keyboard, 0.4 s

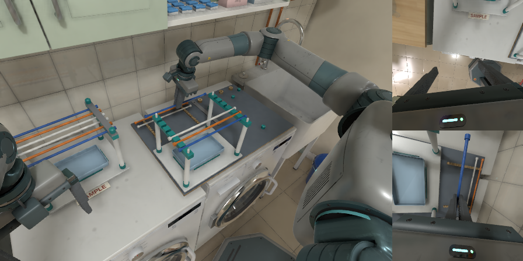R -39 567 735, -15 97 19, -58 -24 78, 7. L -253 472 162, 0 100 0, 58 0 82, 128. Base. Camera 736, 5 70 71, 100 -7 0

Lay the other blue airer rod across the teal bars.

R> d29 r72 s44 k2 l2 x2
